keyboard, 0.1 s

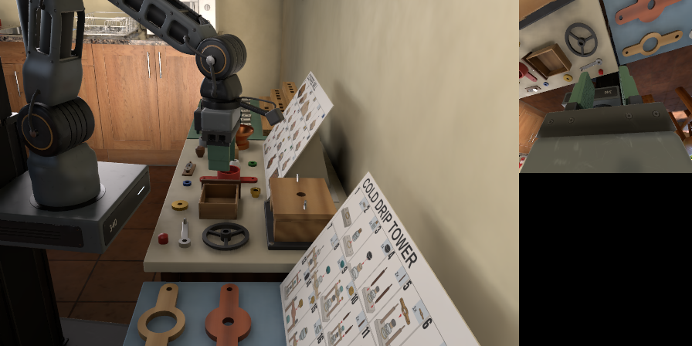R -61 317 767, 0 100 0, -12 0 -99, 42. Base. Camera 547, 1 41 91, 100 -3 0

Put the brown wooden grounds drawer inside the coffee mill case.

> f23 w12 x1
